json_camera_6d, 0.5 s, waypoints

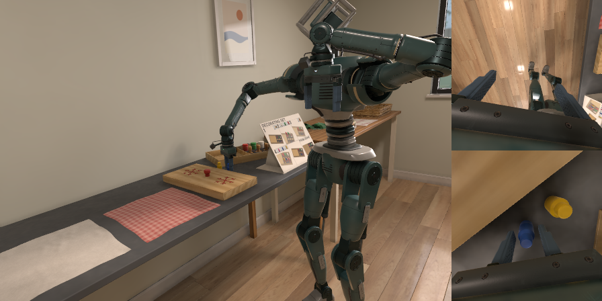R 19 95 1640, 7 97 25, -41 -20 89, 44. L 295 -136 902, 7 97 25, -42 -20 89, 110. Base. Camera 1336, -8 -97 -25
{"right": {"position": [0.019, 0.095, 1.640], "rotation": [-0.910, 0.166, -0.380, -0.409, -0.197, 0.891], "gripper": 0.044}, "left": {"position": [0.295, -0.136, 0.902], "rotation": [-0.904, 0.170, -0.392, -0.421, -0.195, 0.886], "gripper": 0.110}, "base": [0.000, 0.000, 0.000]}

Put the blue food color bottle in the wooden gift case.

{"right": {"position": [0.019, 0.095, 1.639], "rotation": [-0.910, 0.165, -0.380, -0.408, -0.198, 0.891], "gripper": 0.036}, "left": {"position": [0.295, -0.136, 0.902], "rotation": [-0.904, 0.170, -0.392, -0.421, -0.195, 0.886], "gripper": 0.110}, "base": [0.000, 0.000, 0.000]}
